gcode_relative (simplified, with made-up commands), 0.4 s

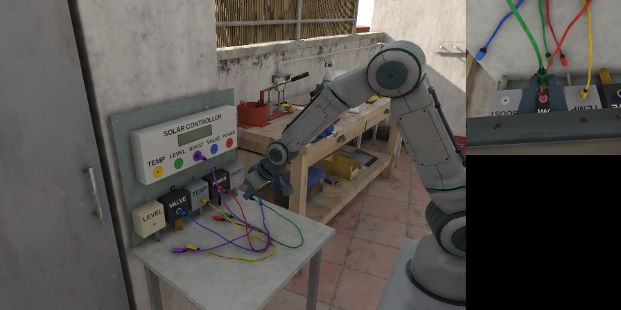R 614 25 117, 56 -6 -82, 9 100 -1, 12. Base. Camera 97 787 637, 56 -74 -38, -80 -59 -3

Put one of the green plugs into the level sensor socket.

G91 G1 X-21.8 Y35.5 Z27.6 A0.0 B0.0 C0.0 S0.2
